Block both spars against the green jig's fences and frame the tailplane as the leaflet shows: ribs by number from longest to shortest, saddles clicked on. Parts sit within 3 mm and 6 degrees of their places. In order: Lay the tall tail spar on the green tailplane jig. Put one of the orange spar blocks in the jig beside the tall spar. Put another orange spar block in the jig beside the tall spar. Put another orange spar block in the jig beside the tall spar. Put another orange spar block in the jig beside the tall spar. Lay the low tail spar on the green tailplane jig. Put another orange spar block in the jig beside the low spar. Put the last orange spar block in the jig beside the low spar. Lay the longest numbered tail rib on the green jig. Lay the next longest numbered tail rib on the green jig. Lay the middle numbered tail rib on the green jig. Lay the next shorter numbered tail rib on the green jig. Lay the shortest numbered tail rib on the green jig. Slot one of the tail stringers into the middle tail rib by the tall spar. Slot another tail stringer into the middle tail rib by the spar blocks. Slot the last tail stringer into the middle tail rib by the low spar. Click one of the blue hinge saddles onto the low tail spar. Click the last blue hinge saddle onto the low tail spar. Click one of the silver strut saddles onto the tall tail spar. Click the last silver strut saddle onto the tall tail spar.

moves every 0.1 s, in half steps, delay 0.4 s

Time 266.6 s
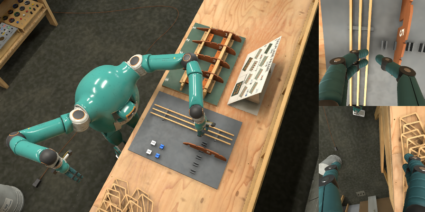C563 R367860346505600498584495447126t500425646i512574647m488574647e304835378 L541891408523597497460506409014t500516645i512485647m488485646e522830483

L499524474
L498520490
L500514498
hold
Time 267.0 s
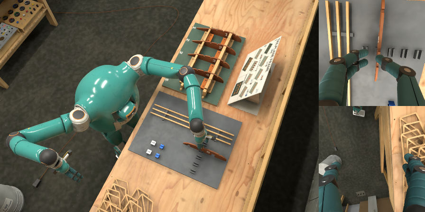C563 R366860346505600498584495447126t500425646i512574647m488574647e304835378 L540894391522598498459507409014t500516645i512485647m488485646e517834466

hold
hold
L500514502
L500526504
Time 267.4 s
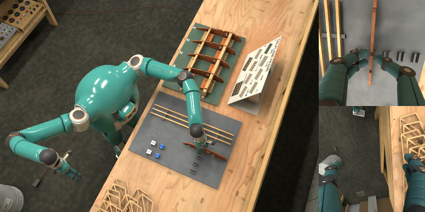C563 R367860346505600498585495447126t500425646i512574647m488574647e304835378 L540898388522598497459507409014t500516645i512485647m488485646e516837462

L500528502
L500520500
L500512500
L500504500
